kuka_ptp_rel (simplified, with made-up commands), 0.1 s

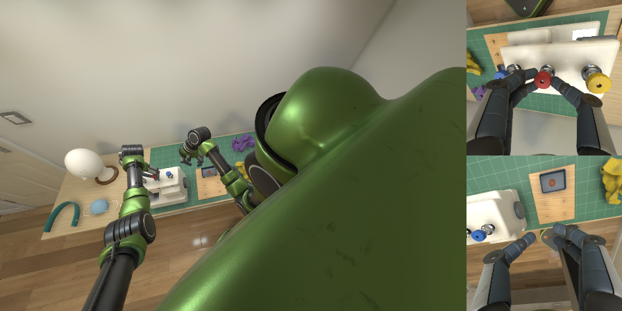R joints 11 1 114 32 -90 130, 496 -241 1092, 0 0 -100, -70 -72 0, 27, tips 0 -22 145, 12 22 147, -12 22 146. L joints -28 43 43 -24 -77 -108, 645 -62 1040, -18 -17 -97, 73 63 -25, 17, tips 0 18 144, 12 -18 146, -12 -16 146. Torso joints 841. Base. Camera 78 -55 1832, 33 -41 -85, -78 -62 0

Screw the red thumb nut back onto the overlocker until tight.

R: GRIP(27.3)
L: PTP_REL {A1 0.00, A2 0.03, A3 -0.05, A4 0.15, A5 0.36, A6 -0.74}
L: GRIP(2.8)
